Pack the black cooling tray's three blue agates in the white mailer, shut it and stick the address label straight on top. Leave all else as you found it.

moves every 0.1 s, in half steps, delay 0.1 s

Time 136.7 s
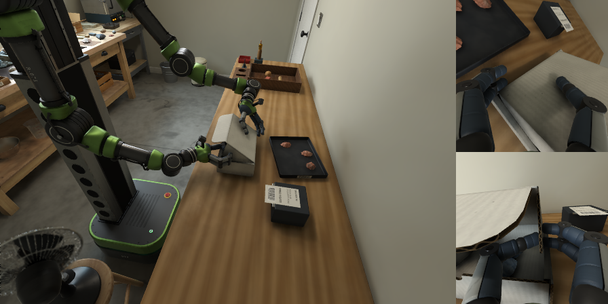C541 R507638410600496500500500400001t500504625i512522631m488522630e373603396 L531637445524558422427458446080t500549645i512452647m488452647e448585502

Rt500504496i500497499m500493497
Rt500501499i500499500m500498499
Rt500499500i500501500m500501500
Rt500498500i500502500m500502500
Rt500497500i500503500m500503500
Rt500496500i500504500m500504500
hold
Rt500492502i500501500m500501500
Rt500485503i500497499m500498500 Lm500501499
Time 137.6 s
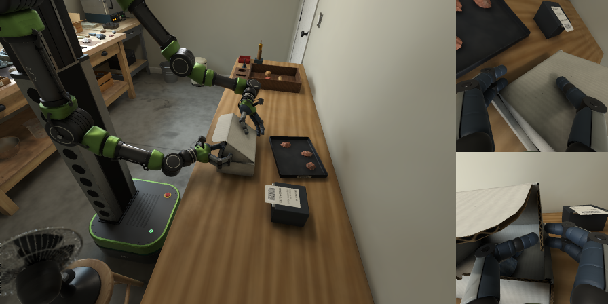C541 R507639410600496500500500400009t500500625i512526631m488526630e373603396 L531637445524558422427458446080t500549645i512452647m488452647e448585502

Rt500485503i500494499m500496500
Rt500489503i500493500m500494501
R496498494i500493500m500493501
R491498490i500493500m500494500
R483498489i500494499m500495499
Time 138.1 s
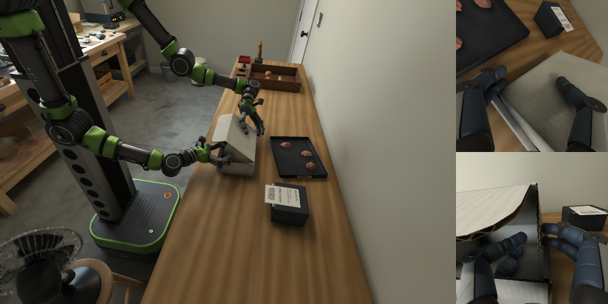C541 R507638410600496500500500400019t500484629i512520631m488520631e373603396 L531637445524558422427458446080t500549645i512452647m488452646e448585502

R474498490i500495499 Lm500500501
R459500495
R448498502i500499500m500498500
R434498511i500501500m500499500
R426496519
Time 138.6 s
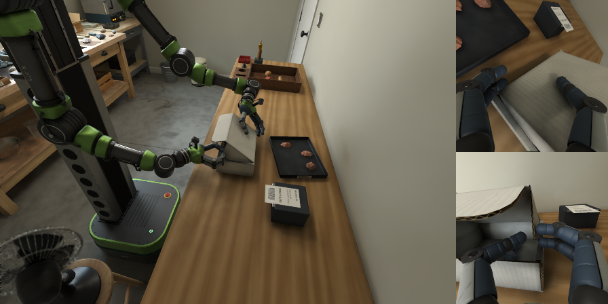C541 R498638409600497500500500400015t500484629i512515631m488516630e365602396 L531637445524558422427457446080t500549645i512452647m488452647e448585502

R420494532t500499500
R418490542500498500500
R422482560499494504500
R429474574499488508500
R445464588498484510500
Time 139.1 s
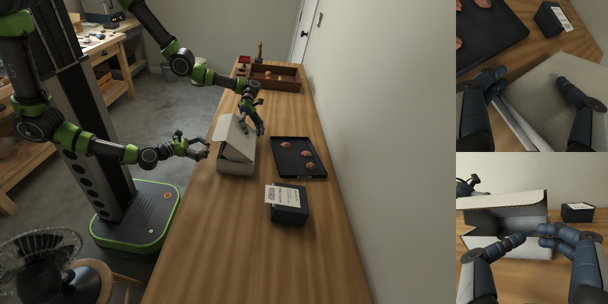C541 R483636417600498501501500400016t500483629i512516631m488516630e351600395 L531637445524558422427458446080t500549645i512452647m488452647e448585502

R461458598500480513500
R484460599499478515500
R505466596500480513500
R526476589498482510500
R541482584498486510500
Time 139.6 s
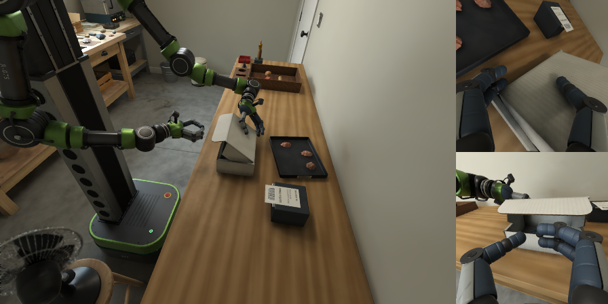C541 R479629440598508516517500401016t500483629i512516631m488516630e349599386 L531637445524558422427458446080t500549645i512452647m488452647e448585502

R550484578499486508500
R549486574499488508500
R534492551
hold
R502498505499498502500
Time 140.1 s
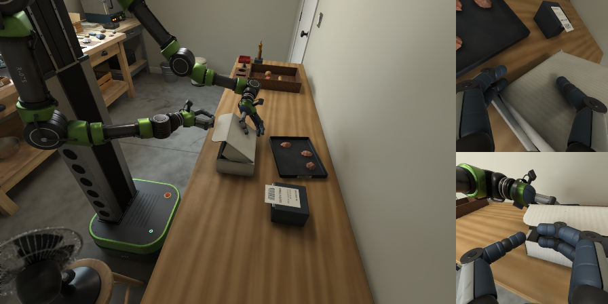C541 R487627453596513523523500403016t500483629i512516631m488516630e360602389 L531637445524558422427457446080t500549645i512452647m488452647e448585502

R498498499
hold
Lm500500499
hold
hold
Lm500499500
Lt500499500
R496498499
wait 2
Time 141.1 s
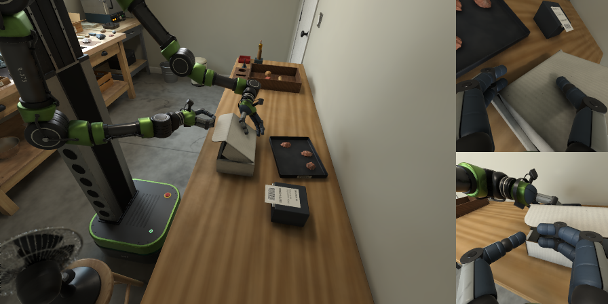C541 R487626454596514524524500403016t500483629i512516631m488516630e360602389 L531637445524558422427457446080t500549645i512452647m488452646e448585502

hold
R512498509t500504500i500496500m500496500 L498500506
R526498516t500505500i500495500 L498498510m500500501
R535500520i500495500m500496500 L500498513
R535504520t500501500i500499500m500500501 L500498513
R527510514499500502500t500503498i500498498m500498499 L498500510
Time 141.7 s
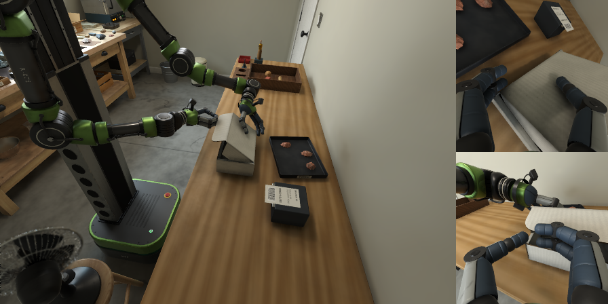C541 R492626456596514524524500403007t500487629i512511631m488512630e366602391 L531637446524558422428457446080t500549645i512452647m488452647e448585503

R516518508500500506500t500502500i500498500m500497500 L498498506
R509524504499500508500t500503499i500497499m500498499
R508528501498500510500t500505497i500495498m500496498 Lt500500501
R511530500498500512500t500509495i500493497m500493497 L498500499
R515530499497500514500t500507496i500494498m500494497 Lm500501499
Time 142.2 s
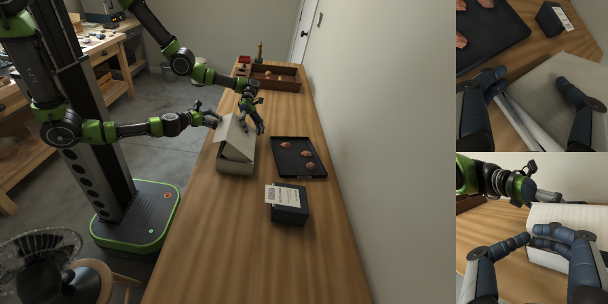C541 R495630457596518523524500403002t500490628i512509629m488510630e369603393 L531637447524558422427458446080t500549646i512452647m488451647e448585503

R520522503495498519500t500496504i500503503m500501502 Lm500500499
R523514507495498526500t500494505i500506504m500504503 Lt500495500i500503500m500503500
R524506509492498533500i500506504 Lt500490499i500507500m500506500
R522500510492500540500i500505503m500502501 L497502501t500487498i500509499m500509500
R517500506490500543500t500499500 L497504501t500492499i500506500m500508500
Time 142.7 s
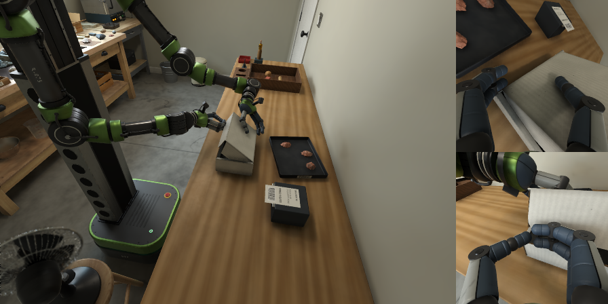C541 R500635459590536523525500403002t500490630i512510631m488510631e375603396 L531637447524558422427458446072t500544646i512456647m488453646e449584503

R510502502489500545500 L496508500i500505499m500507500
R505506498488500543500 L496514500t500500499i500502499m500505500
R500510496490500539500 L494518500t500501499i500500499m500503500
R497514497492500533500 L494524498t500502499i500498499m500502500
R494518498494500528500i500500499 L493528497i500497500
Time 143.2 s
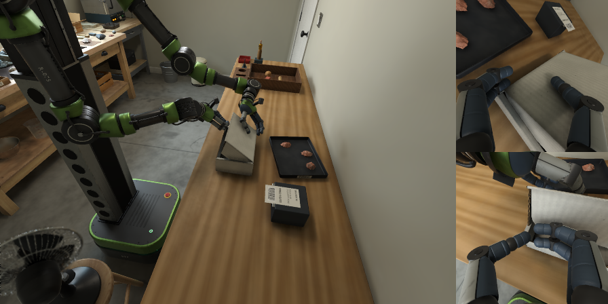C541 R500637459575563519524500403004t500489629i512511632m488510631e383603399 L532638448525557422427458446065t500541644i512461646m488456646e450583503

R494520500494500521500 L493530497m500502500
R494518500496500516500 L491530496t500499500m500501500
R491512501498498512500i500501501 L491530496i500499500
R487506501i500501501 L491528496504500500500t500499501i500499500
R482498502499498504500 L491528495
